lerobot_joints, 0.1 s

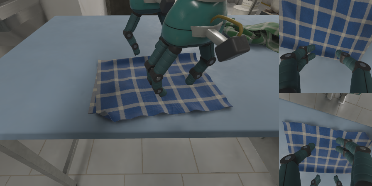R joints 84 45 -85 110 79 -74 -25, 395 -73 867, 6 3 -100, -33 95 1, 51, tips 0 -35 146, 12 33 147, -12 33 147. L joints 82 11 -61 48 71 -89 -21, 539 -25 867, -1 -1 -100, -32 95 -1, 50, tips 0 34 146, 12 -33 147, -12 -33 147. Torso joints 489. Base. Head 0 46. Camera 189 0 1048, 70 0 -72, 0 -100 0
{"right_j1.pos": 84.4, "right_j2.pos": 44.6, "right_j3.pos": -85.2, "right_j4.pos": 109.9, "right_j5.pos": 78.8, "right_j6.pos": -74.0, "right_j7.pos": -24.6, "right_grip.pos": 40, "right_thumb_x.pos": 0.0, "right_thumb_y.pos": -34.7, "right_thumb_z.pos": 145.6, "right_index_x.pos": 11.5, "right_index_y.pos": 33.1, "right_index_z.pos": 146.6, "right_middle_x.pos": -11.5, "right_middle_y.pos": 33.5, "right_middle_z.pos": 146.5, "left_j1.pos": 81.9, "left_j2.pos": 10.9, "left_j3.pos": -60.8, "left_j4.pos": 48.0, "left_j5.pos": 70.7, "left_j6.pos": -88.9, "left_j7.pos": -21.1, "left_grip.pos": 40, "left_thumb_x.pos": 0.0, "left_thumb_y.pos": 34.2, "left_thumb_z.pos": 145.7, "left_index_x.pos": 11.5, "left_index_y.pos": -32.9, "left_index_z.pos": 146.7, "left_middle_x.pos": -11.5, "left_middle_y.pos": -33.0, "left_middle_z.pos": 146.7, "t1.pos": 489.1, "forward.pos": 0.0, "left.pos": 0.0, "turn_left.pos": 0.0, "pan.pos": -0.1, "tilt.pos": 45.8}

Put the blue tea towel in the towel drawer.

{"right_j1.pos": 83.7, "right_j2.pos": 41.7, "right_j3.pos": -84.5, "right_j4.pos": 107.5, "right_j5.pos": 78.3, "right_j6.pos": -74.2, "right_j7.pos": -16.4, "right_grip.pos": 41, "right_thumb_x.pos": 0.0, "right_thumb_y.pos": -35.3, "right_thumb_z.pos": 145.6, "right_index_x.pos": 11.5, "right_index_y.pos": 32.9, "right_index_z.pos": 146.6, "right_middle_x.pos": -11.5, "right_middle_y.pos": 34.1, "right_middle_z.pos": 146.6, "left_j1.pos": 83.2, "left_j2.pos": 8.0, "left_j3.pos": -61.3, "left_j4.pos": 41.3, "left_j5.pos": 71.1, "left_j6.pos": -87.2, "left_j7.pos": -32.3, "left_grip.pos": 39, "left_thumb_x.pos": 0.0, "left_thumb_y.pos": 33.9, "left_thumb_z.pos": 145.6, "left_index_x.pos": 11.5, "left_index_y.pos": -32.7, "left_index_z.pos": 146.7, "left_middle_x.pos": -11.5, "left_middle_y.pos": -32.7, "left_middle_z.pos": 146.7, "t1.pos": 489.1, "forward.pos": 0.0, "left.pos": 0.0, "turn_left.pos": 0.0, "pan.pos": -0.1, "tilt.pos": 45.6}
